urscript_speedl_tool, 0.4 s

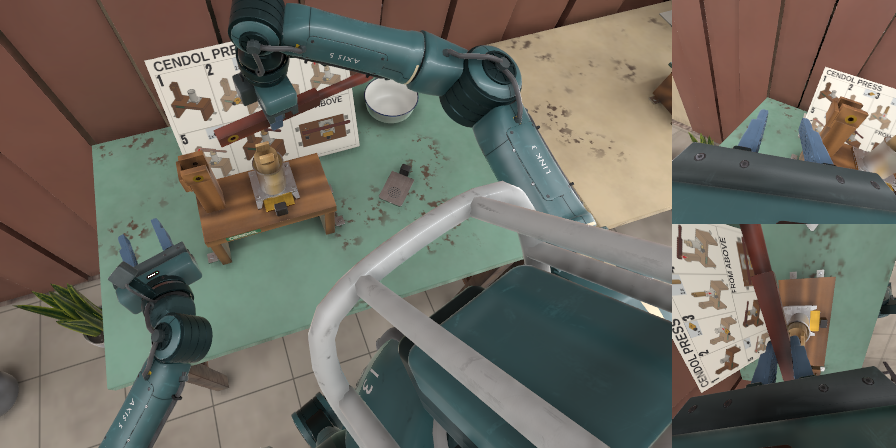R -108 525 465, -7 98 17, 47 18 -87, 19. L -318 596 279, -53 20 83, 84 0 54, 44. Base. Camera 848, 0 89 45, 100 0 0

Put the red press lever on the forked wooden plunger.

speedl(in_tool([-0.124, 0.000, 0.038, 0.04, 0.05, 0.36]), a=5) # right
rq_move(255) # right
speedl(in_tool([0.000, 0.000, 0.000, 0.00, 0.00, 0.00]), a=5) # left
rq_move(152) # left
set_base([0.000, 0.000, 0.000])
